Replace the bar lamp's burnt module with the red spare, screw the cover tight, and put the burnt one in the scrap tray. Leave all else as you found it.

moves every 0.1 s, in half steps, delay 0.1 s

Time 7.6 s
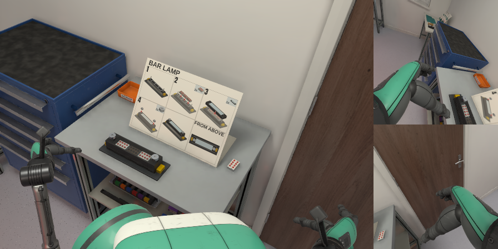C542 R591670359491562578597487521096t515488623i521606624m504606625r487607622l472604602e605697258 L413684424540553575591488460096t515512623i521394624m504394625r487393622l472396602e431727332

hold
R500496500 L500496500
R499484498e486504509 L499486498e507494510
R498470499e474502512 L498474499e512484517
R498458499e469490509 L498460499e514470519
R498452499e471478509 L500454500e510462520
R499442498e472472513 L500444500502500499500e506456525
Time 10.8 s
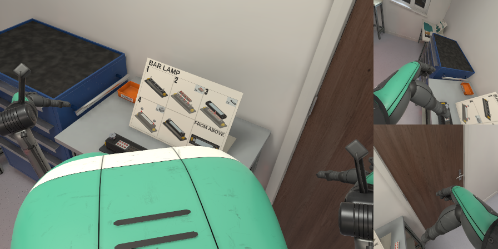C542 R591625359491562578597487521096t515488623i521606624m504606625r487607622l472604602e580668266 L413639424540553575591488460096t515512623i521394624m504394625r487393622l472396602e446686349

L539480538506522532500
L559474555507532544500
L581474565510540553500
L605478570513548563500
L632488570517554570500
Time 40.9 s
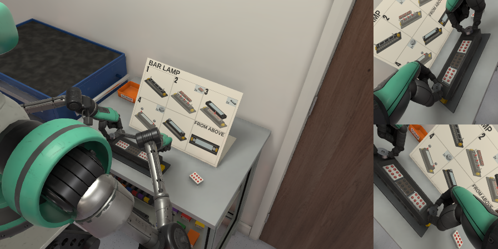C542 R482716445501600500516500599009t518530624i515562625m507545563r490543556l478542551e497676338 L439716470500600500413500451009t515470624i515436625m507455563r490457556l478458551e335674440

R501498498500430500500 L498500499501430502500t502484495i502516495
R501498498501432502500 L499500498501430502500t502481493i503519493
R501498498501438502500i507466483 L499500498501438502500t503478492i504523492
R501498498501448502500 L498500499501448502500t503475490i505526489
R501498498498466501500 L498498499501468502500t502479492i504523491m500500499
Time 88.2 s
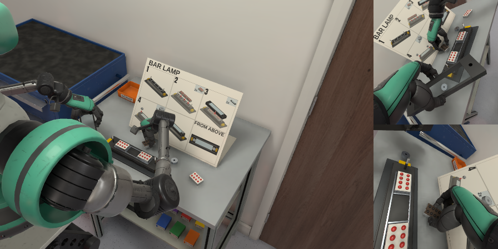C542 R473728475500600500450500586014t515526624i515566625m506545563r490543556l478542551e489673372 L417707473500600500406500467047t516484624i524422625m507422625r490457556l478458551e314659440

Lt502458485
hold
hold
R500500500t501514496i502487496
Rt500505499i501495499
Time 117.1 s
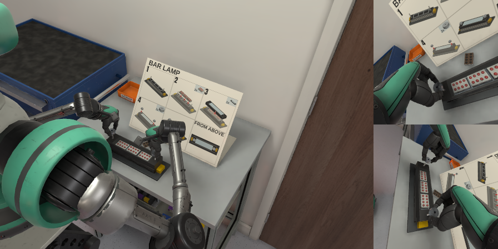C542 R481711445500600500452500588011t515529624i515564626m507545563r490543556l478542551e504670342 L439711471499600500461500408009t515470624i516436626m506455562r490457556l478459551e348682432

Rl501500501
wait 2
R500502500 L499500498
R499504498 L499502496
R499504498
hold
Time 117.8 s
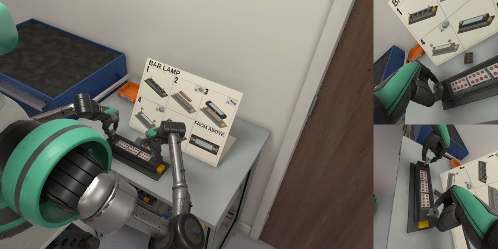C542 R481712445500600500452500588011t515528624i515564626m507545563r490543557l479542552e504670342 L439712470500600500461500408009t515470624i516436626m506455562r490457556l478459551e348682432

R500504500 L500502500
R500508500 L500506500
R500510500 L500510500
R500508500 L500510500
R500510500 L499510498
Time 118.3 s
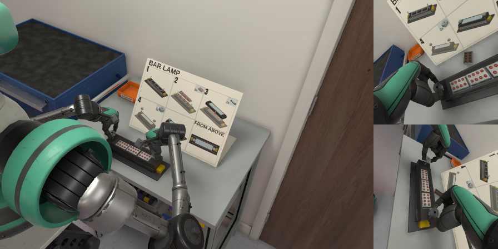C542 R481713445500600500452500588011t515528624i515564626m507545563r490543557l479542552e503671342 L439713470500600500461500408009t515470624i516436626m506455562r490457556l478459551e348682431

R500510500 L499510498
R499510498 L500510500
R500508500 L500510500
R500506500
Rt500508498m500500501r500499500
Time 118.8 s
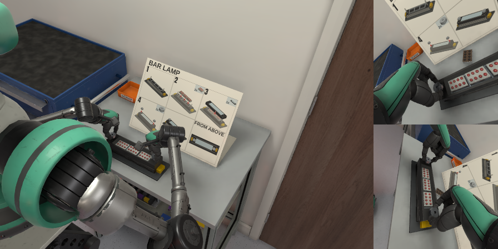C542 R481716445500600500452500588011t515528624i515564626m507545563r490543557l479542552e503671341 L439716470500600500461500408009t515470624i516436625m506455562r490457556l478459551e347683431

R502498499t500510498i502490497 L500500500
R502498499m500500499r500500499l500500499
hold
hold
hold
hold
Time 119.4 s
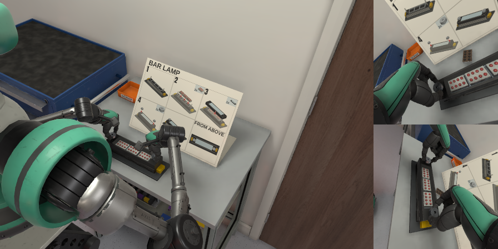C542 R481715445500600500452500588012t516528624i515565626m507545563r490543556l478542551e503671341 L439716470500600500461500408011t515471624i516435626m506455562r490457556l478459551e347683431

Rt500505499i500495499 Lt501493499i501508498
Rt500499500i500499500 Lt500499500i500500501
Ri500501500 Lt500501500i500499500
Rt500498500i500501500 Lt500501500i500499500
Rt500498500i500502500 Lt500502499i500498499
Rt500497500i500502500 Lt500503500i500498500
Rt500495500i500507499m500499504r500499502l500500502 Lt500506500i500494500m500501504r500502504l500500502
Rm500498507r500498506l500499503 Lm500502507l500501503
Ri500504500m500498507r500499505l501498506 Lt500504500m500502507r500502507l501502506
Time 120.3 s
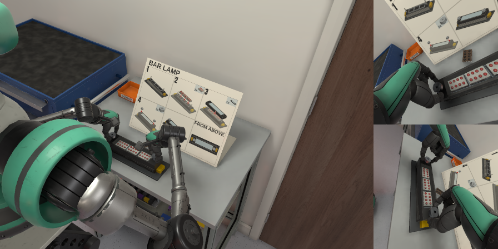C542 R482716445500600500452500588019t515523624i515570625m507544565r490542558l478541552e503671341 L439716470500600500461500408018t515476624i516430626m506456565r490458558l478459552e347683431

Rm499500506 Lm500500506l500501503
Rm499501504r500500502l500500503 Lm500500505r500501504l500500502
Rm500501503r500500502l500500502 Li499500499r500500502l500500502
R497500505l500500502 L503498503m500500502r500500502
R493498512r500500502 L507498515r500500502
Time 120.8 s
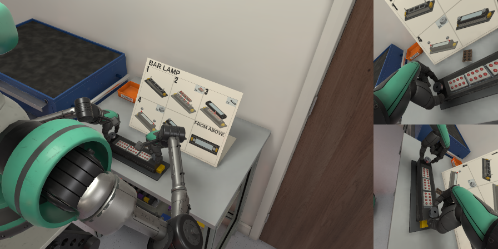C542 R481716445500600500452500588022t515522624i516573626m506543573r490541563l479540558e503671341 L439716470500600500461500408021t515479624i515428625m506457573r490460564l478460557e347683431

R486498515m500500501 L505500524l500500502
R476500511 L496500528
R470500511t500501500r500499501 L490500530l501500501
R472498517t500504500l500499501 L494498535t499495500
R480498525 L504498534t498491500
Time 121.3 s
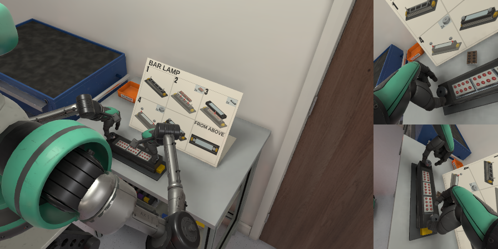C542 R477716447500600500452500588027t515517625i516573626m506543574r490541565l479540559e501672344 L439716475499600500461499408030t516487625i515428625m506457574r490460566l479460559e348682432

R493500531t499507499 L517500528t500487499
R507500531t498508499 L528500517t503485499
R523500527 L534498502t507486499
R533500513t495504499 L533498486t509491499
R535500498t494500499 L523500474t508498500
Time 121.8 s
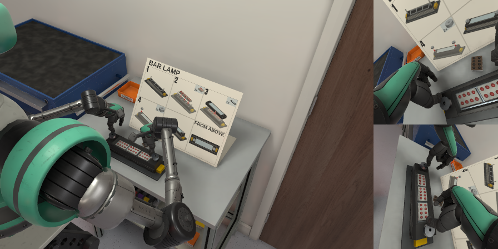C542 R476715454500600500452500588017t519526624i516573626m506543574r490540566l478539560e500673350 L443715480500600500461500408015t512472623i515428625m506457574r490460566l479460559e352681434

R531500484t494497500 L508500470t503503501
R522502475t495492501 L493500471t500506501
R508502470t497489502 L481500479t498507501
R493504469t501487502 L473500485t496509501
R481502472t504487502 L468500499t494510501
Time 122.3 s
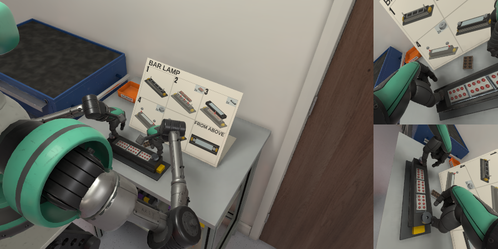C542 R482715450500600500452500588016t508527623i516573626m506543574r490540566l478539560e502672347 L444715474500600500461500408015t521472624i515428625m506457574r490460566l479460559e353683432

R469502482t507491502 L468500512t491510501
R466500498t509497501 L474502525t489506500
R471500515t506500501 L487502533t489500499
R483500526t503504500 L502500535t493495499
R497500530t500506500 L519500528t498493499
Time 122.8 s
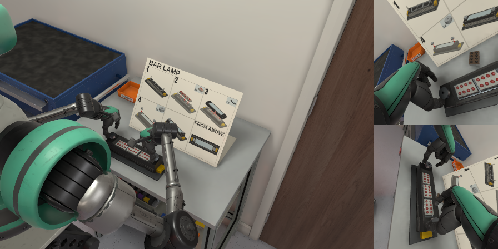C542 R475715449500600500452500588028t517515625i516573626m506543574r490540566l478539560e501673345 L439716477500600500461500408029t510486624i515428625m506457574r490460566l479460559e348682432

R510500526t498506499 L529498512t502493500
R521498521t495506499 L530498497t504494500
R531500512t492505499 L526498484t508495501
R535500500t490501500 L522500475t510498501
R533502486t491497500 L511502467t511503501e500504494
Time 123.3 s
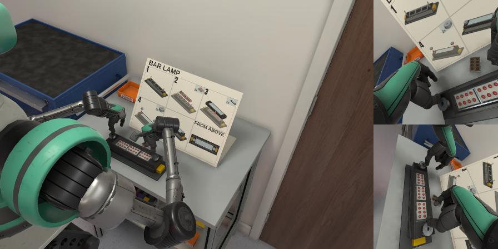C542 R478715454499600500452500588016t519527624i516573626m506543574r490540566l478539560e500673351 L444715479500600500461500408015t507472623i515428625m506457574r490460566l479460559e353682434

R525502473t493493501 L498502465t510507502e489502493
R510502465t497491501 L483504472t507511502
R493502464t500489502 L473502481t502513502
R479502473t504491501 L467502495t498512501
R469500487t506494501 L468500512t495509501
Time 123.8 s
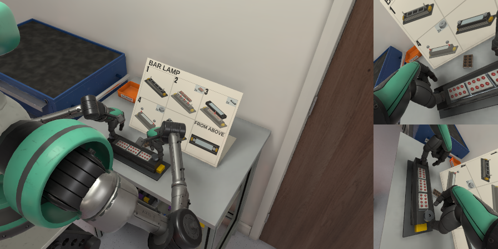C542 R481716448500600500452500588023t507520624i516573626m506543574r490540566l478539560e502672346 L443716473500600500461500408021t522479624i515428625m506457574r490460566l479460559e351682432

R469500501t507499500 L480500523t494503500
R473500515t506503500 L491502532t492499500
R484500524t504505500 L506502532t492494500
R494500529t501507500 L516500526t494489499
R509500529t499506500 L526498515t499485499
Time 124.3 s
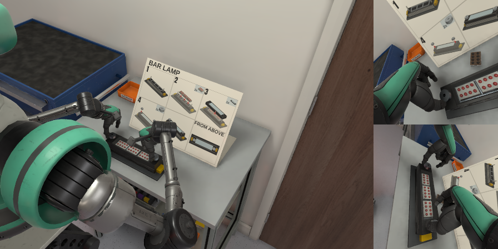C542 R475715450500600500452500588027t518516625i516573626m506543574r490540566l478539560e500673347 L440716478499600500461499408035t511492625i515428625m506457574r490460566l479460559e348681433

R520500523t497507499 L532498503t504483499
R531500513t494505499 L532498488t509485500
R535500500t492502499 L526500475t512490500
R533502486t492498500 L511502467t512498501
R525502473t492494501 L496502468t509503501
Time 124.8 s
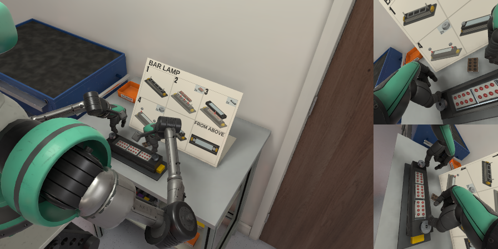C542 R479715454500600500452500588013t517530623i516573626m506543574r490540566l478539560e500672351 L445716478500600500461500408011t513469623i515428625m506457574r490460566l479460559e354682434

R511502467t495489502 L482502474t505506501
R494502466t499487503 L473500485t501508501
R478504469t503487502 L465500496t497510502
R464504471t507491501 L459500508t494511502
R466500479t508497501 L460502514t490509501
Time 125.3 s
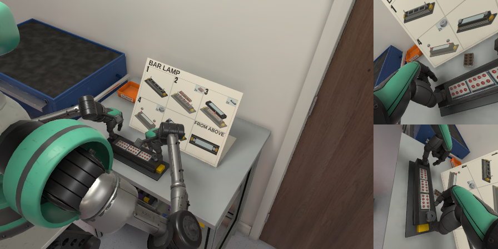C542 R480716447500600500452500588026t509517625i516573626m506543574r490540566l478539560e502672344 L441716473500600500461500408019t526476624i515428625m506457574r490460566l479460559e350683431

R480498489t505501500 Lt489503500
Rt502505500 L492500507t492498499
Lt498497500
Rt500504500 Lt500497500
hold
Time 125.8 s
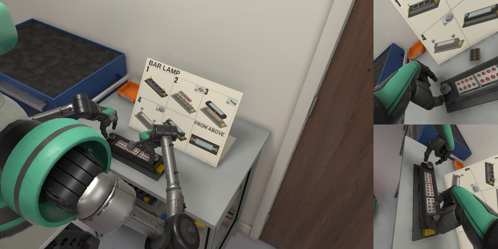C542 R476716445500600500452500588024t516520625i516573626m506543574r490540566l478539560e501672342 L437716475500600500461500408023t514481625i515428625m506457574r490460566l479460559e345682431

hold
R495500516 L509500514t501499500e508496512
R492502534 L521500527499500498500
R495502539 L528500529
R504502532 L529498520
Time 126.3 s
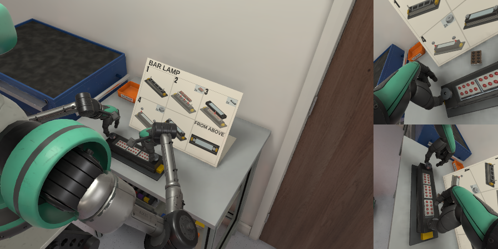C542 R475716449500600500452500588023t517520625i516573626m506543574r490540566l478539560e501673345 L439716478500600500461500408025t511483625i515428625m506457574r490460566l479460559e347681433

R516500526t497502499 L533498505t506495500
R527500519t494503499 L535498491t508495500
R535500506t491502499 L529500479t510497500
R537502491t490498500 L520502469t510502501
R529502479t491494501 L502502466t507505501
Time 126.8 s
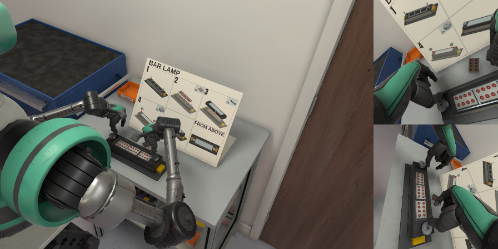C542 R479716454500600500452500588014t518529623i516573626m506543574r490540566l478539560e500673351 L445716479500600500461500408015t515472623i515428625m506457574r490460566l479460559e353682434

R515502468t494490501 L488502468t504507501
R500502466t498488502 L477500480t501507501
R486502469t502489502 L472500490t498506501
R475500480t505492501 L471498507t496504500
R471500494t506498500 L477500520t494502500
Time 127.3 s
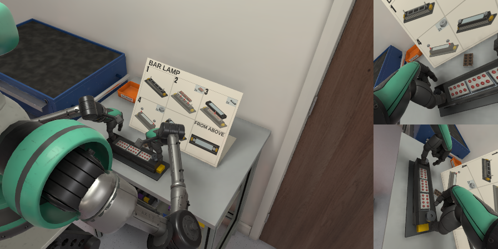C542 R480716447500600500452500588026t509517625i516573626m506543574r490540566l478539560e502672345 L442716473501600500461500408024t522481625i515428625m506457574r490460566l479460559e350683432

R473500508t505501500 L486500529t492499499
R477500520t504503500 L498500534t492495499
R488500529t503505500 L511500530t493490499
R501500531t501507500 L524498524t497487499
R516500526t498508499 L532498509t502486499
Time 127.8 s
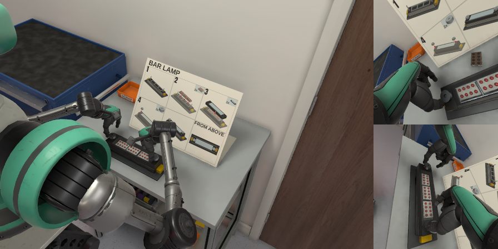C542 R475716451500600500452500588027t519516625i516573626m506543574r490540566l478539560e500673347 L440716479500600500461500408030t509487624i515428625m506457574r490460566l479460559e348682433

R527500519t496506499 L534498496t507487500
R535500506t492505499 L530500480t509492500
R536502493t491500500 L518500471t509498501
R529502479t491495501 L505500467t508503501
R518504469t493491502 L491500469t506507502
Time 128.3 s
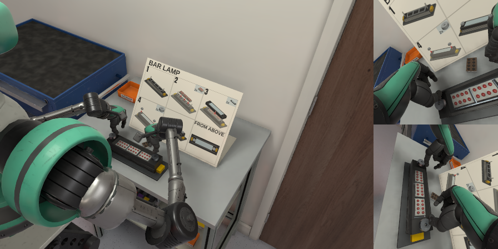C542 R480716454500600500452500588012t516531623i516573626m506543574r490540566l478539560e501672350 L445716477500600500461500408011t515468623i515428625m506457574r490460566l479460559e354682433

R502504466t497488502 L479502479t503510502e476500497
R488504468t501486502 L472502490t499512502
R474502477t505489501 L470502505t495513502
R467500489t508494501 L472502517t491512501
R471498507t506499500 L480500529t489507500
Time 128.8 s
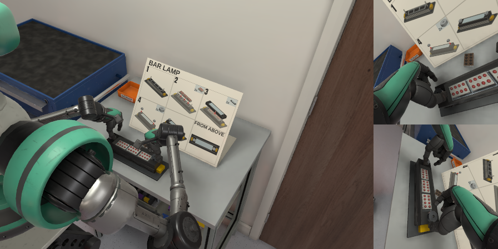C542 R479716447500600500452500588028t511516624i516573626m506543574r490540566l478539560e502672344 L441716474501600500461500408023t525481625i515428625m506457574r490460566l479460559e349682432

R477500520t504502500 L493500533t488500499
R488500529t501505500 L511500530t490493499
R501500531t499507500 L523500522t495490499
R516500526t498507500 L532498509t500488500
R529500518t495507499 L534498496t505488500
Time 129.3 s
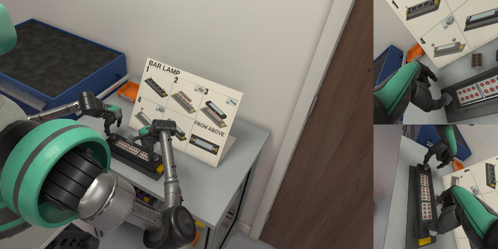C542 R475716452499600500452500588025t520518625i516573626m506543574r490540566l478539560e500673349 L441716480500600500461500408029t506487624i515428625m506457574r490460566l479460559e349681434

R535500506t492505499 L528498483t509489500
R536502493t491500500 L520498471t513493501
R530502480t492496500 L508500464t514499502
R520502469t494492501 L500500465t516505502
R506502465t497489502 L484502474t511512503
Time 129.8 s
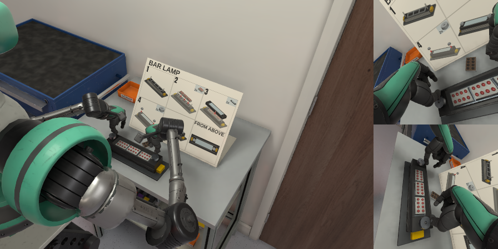C542 R481716453500600500452500588011t512532622i516573626m506543574r490540566l478539560e501672349 L445716476500600500461500408007t513464622i515428625m506457574r490460566l479460559e353682433

R489502466t501486502 L474504483t507517503
R474502477t504487502 L471502494t504523504
R467500487t507493501 L475502506t500529505
R467498502t509498501 L481502512t495533505
R472498513t509504500 L491502517t492536505
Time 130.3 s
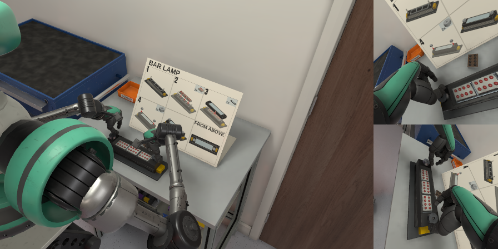C542 R478716448500600500452500588031t510512625i516573626m506543574r490540566l478539560e502672344 L441716477501600500461501408004t529462620i515428625m506457574r490460566l479460559e348682432

R482498522t507508500 L501504516t486536504
R492498528t504511499 L510504512t483535502
R508496527t500514499 L515506500t480532500
R521496521t496516499 L517508488t480529499
R530496510t492518499 L513508475t481526498e508500500
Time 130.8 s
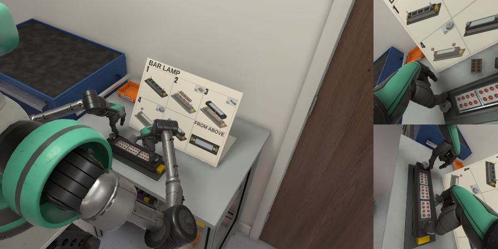C542 R476717452499600499452500588033t527510625i516573626m506543574r490540566l478539560e500673349 L444715480501600500462501408022t522479624i515428625m506457574r490460566l479460559e352682434

R532496501t490519499 L505508467t482525498
R531496491t485519498 L493508464
R524496484503498497500t481517498 L483506465t488530498
R514496479t478513498 L474506468t490535498
R502494479t476509498 L466506477t490538499
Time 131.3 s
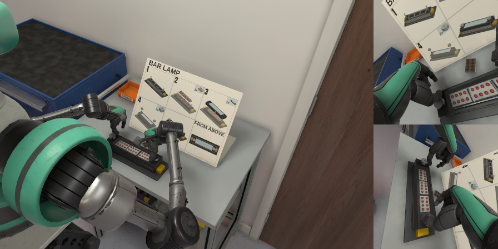C542 R480717450499600499452500588017t534526623i516573626m506543574r490540566l478539560e501672347 L445715476502600501462502408009t514466622i515428625m506457574r490460566l479460559e353682433

R489494476t475505499 L454504487t489540500
R483494478t475501499 L451504490t486541501
R505494484t475499498 L467504475t482541501
R533492492t479495498 L487506456t478541502
R539494498t482492499 L500518460t484531500
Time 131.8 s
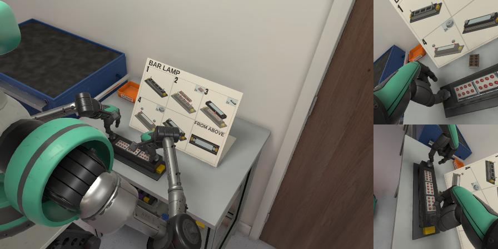C542 R477717445499600500452500587009t515534622i516573626m506543574r490540566l478539560e502672342 L439714474502600500462501408026t511483624i515428625m506457574r490460566l479460559e347682432

R531496505t482491499 Lt502495501
Rt495496500 Lt510481502
Rt512496503 Lt510481501
Rt516497503 Lt506488500
hold
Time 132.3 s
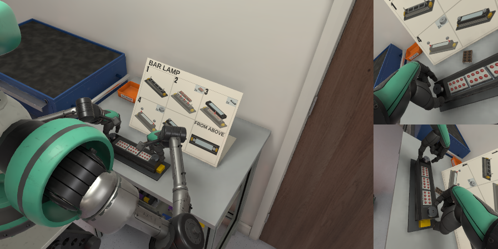C542 R482716445500600500452500587021t506522624i516573626m506543574r490540566l478539560e503671342 L440716471500600500461500408025t513482625i515428625m506457574r490460566l479460559e347683431

Rt506500500
hold
hold
R502502501 L502500501
R502502499
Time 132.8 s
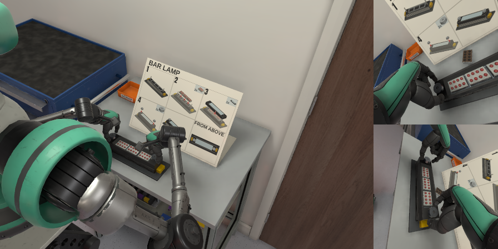C542 R482716445500600500451500587022t515521624i516573626m506543574r490540566l478539560e503671342 L440716471500600500461500408021t515479624i515428625m506457574r490460566l479460559e347683431

L500500500
hold
hold
hold
R500500500500496500500t500499500 L500500500500494500500t500501500
R498498501500490500500 L499498498500488500500
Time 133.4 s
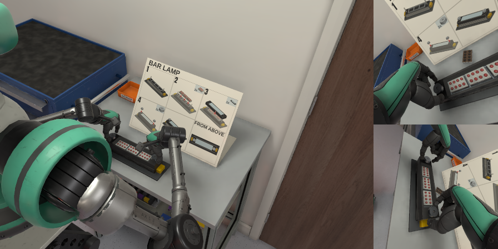C542 R482716445500600500451500587022t515521624i516573626m506543574r490540566l478539560e503671341 L440716471500600500461500408021t515479624i515428625m506457574r490460566l479460559e347683431

R500498500500484500500 L499500498500480500500
R500500500500480500500 L499500498500476500500
R500500500498478501500 L499500498501470502500
R498498501498474501500 L498500501501468502500
R499498498500472500500 L498500501500466500500
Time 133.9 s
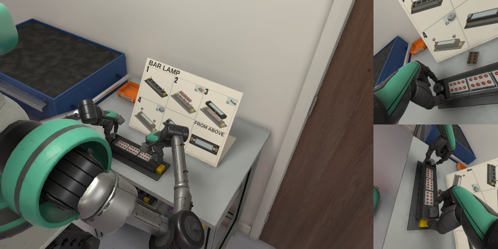C542 R482716445500600500440500580023t515521624i516573626m506543574r490540566l478539560e504670344 L440716471500600500478500403022t515480624i515428625m506457574r490460566l479460559e352684428

R500498500500472500500 L498500501500466500500
R498500499500476500500 L499498498501470502500
R498500501500480500500 L500498500501474502500
R498500501500484500500 L498500501500478500500e521500500
R500498500498488501500 L498500501500484500500
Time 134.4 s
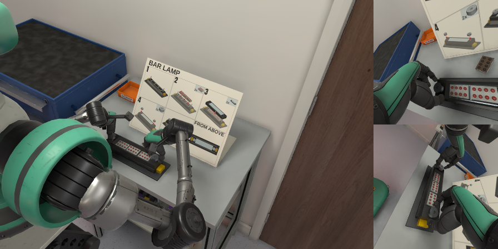C542 R482716445500600500424500565023t515521624i516573626m506543574r490540566l478539560e505669348 L439716471500600500505500400022t515480624i515428625m506457574r490460566l479460559e359686424

hold
R500500500500498500500
L502498499500500500500
Rt500505500i499494500 Lt500495500i500503501
hold
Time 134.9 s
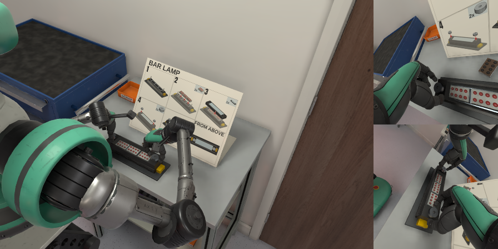C542 R482716445500600500420500560023t515521624i516573626m506543574r490540566l478539560e505669350 L439716471500600500512500401022t515480624i515428625m506457574r490460566l479460559e361686425

Rt500505500i500494500 Lt500495500i500504500
Rt500504500i501493500 Lt500495500i500507500
Rt500504500i501494500 Lt500496500
Rt500504500i500493500 Lt500495500i500506500
Rt501505499i501492498 Lt500501500i501507500
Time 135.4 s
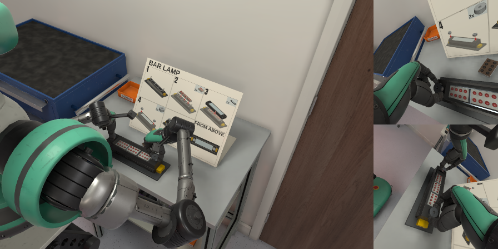C542 R482716445500600500420500561012t515527624i515564626m507543574r490540566l478539560e505669350 L439716471500600500512500401012t515473625i515435626m506457574r490460566l479460559e361686425

Rt501518494i503480492m500500497r500500498l501501498 Lt500493498i501509498
Rt503530488i506469485r500500497 Lt502479493i504521492m500500497r500500497l500500498
Rt504534486i507466483m500500497l501500497 L499500498t504467487i506531485
Rt504534486i507466483m500500497r500500497l501500497 Lt504465485i506532483m500500497r500500497l500500497
Rm500500497r500500497 Lt503464485i506533483m500500497r500500497
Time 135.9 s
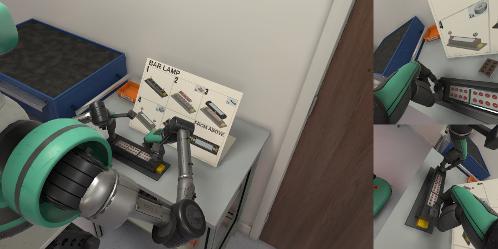C542 R481716445500600500420500561009t515529624i515561625m507544571r490540563l479539558e505669350 L439716471500600500512500401009t516471624i516438626m506456572r490460564l479460558e361686425

Rm500500497r500500497l500500498 Lt503465485m500500497r500500497l501499498
Rm500500497r500500497l500500498 Lm500500497r500500497l501499498
Lm500500497r500500497l500499498
Rm500500497r500501497l500501498
Lm500500497r500499497l500500498
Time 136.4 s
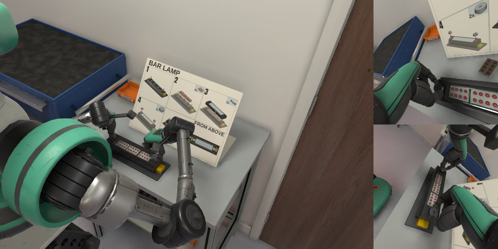C542 R482716445500600500421500561009t515529624i515561625m507544567r491540559l479539554e505669350 L439716471500600500512500401009t516471624i515438625m507456567r490460560l479459554e361686425

Rm500500497l500501498 L499498498
Rm500501498r499501499 Lm500500497l500499498
Lm500499498r499499499
hold
Rr500502499l500501499
L499498498r500498499
